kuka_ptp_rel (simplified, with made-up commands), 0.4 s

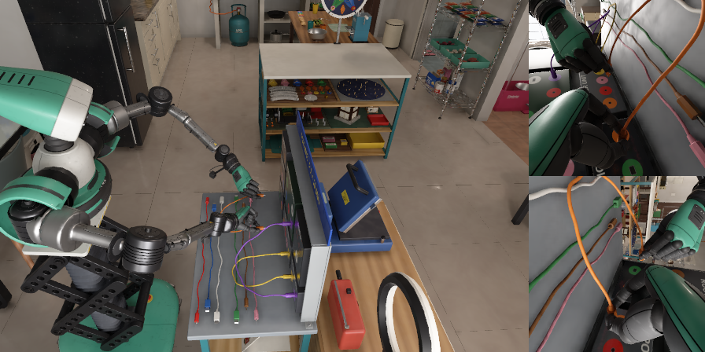R joints 92 21 -120 84 1 -16 35, 608 44 844, 77 2 -64, -1 100 1, 1, tips 15 36 124, 16 60 125, 6 44 66, -10 40 58, -21 40 53. L joints 94 56 -118 90 -10 8 31, 619 207 865, 77 1 -64, -1 100 -1, 2, tips 15 -34 124, 16 -58 126, 7 -45 63, -10 -43 56, -22 -42 51. Torso joints 263. Base. Camera 568 -888 1840, 5 78 -62, 100 -5 2

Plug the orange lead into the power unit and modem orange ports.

R: PTP_REL {A1 2.66, A2 -3.56, A3 -1.49, A4 -0.52, A5 1.11, A6 -1.53, A7 2.60}
R: GRIP(0.0)
R: SET_thumb({thumb_x -0.1, thumb_y -0.5, thumb_z 0.1})
R: SET_index({index_x -0.4, index_y 0.1, index_z 0.0})
R: SET_middle({middle_x 0.1, middle_y 1.2, middle_z -2.7})
R: SET_ring({ring_x -0.8, ring_y 1.6, ring_z -1.5})
R: SET_little({little_x -0.4, little_y 1.0, little_z -1.0})
L: PTP_REL {A1 0.32, A2 -0.04, A3 -0.23, A4 0.06, A5 -0.01, A6 -0.02, A7 0.16}
L: GRIP(0.0)
SET_torso({t1 -0.8})
